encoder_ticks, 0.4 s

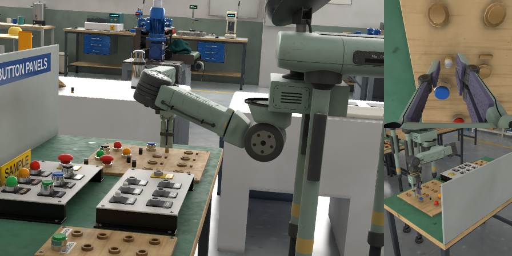R joints 6 107 91 89 73 89 85, 568 -434 42, 0 0 -100, 0 100 0, 26. Torso joints 619. Base. Camera 253 1642 532, 11 -97 -20, -99 -12 6
2118,3268,3084,3060,2877,3063,3015,26,619,0,0,2048

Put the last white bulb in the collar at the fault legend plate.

2117,3262,3090,3065,2884,3055,3013,26,619,0,0,2048
